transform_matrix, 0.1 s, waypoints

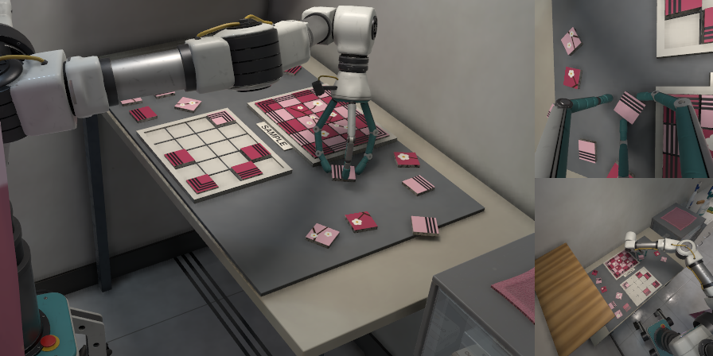R 716 -132 27, -13 -35 -93, 33 87 -37, 54, tips 0 -31 199, 31 16 199, -30 16 199. Base. Camera 87 -1283 922, 30 76 -58, 94 -33 6
matrix: -0.936 0.325 -0.131 0.716 0.351 0.869 -0.349 -0.132 0.001 -0.373 -0.928 0.027; gripper: 0.054; thumb: 0.000 -0.031 0.199; index: 0.031 0.016 0.199; middle: -0.030 0.016 0.199
base: 0.000 0.000 0.000

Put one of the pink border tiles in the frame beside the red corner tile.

matrix: -0.936 0.324 -0.136 0.717 0.351 0.869 -0.349 -0.133 0.005 -0.375 -0.927 0.025; gripper: 0.048; thumb: 0.000 -0.028 0.199; index: 0.029 0.016 0.199; middle: -0.027 0.016 0.199
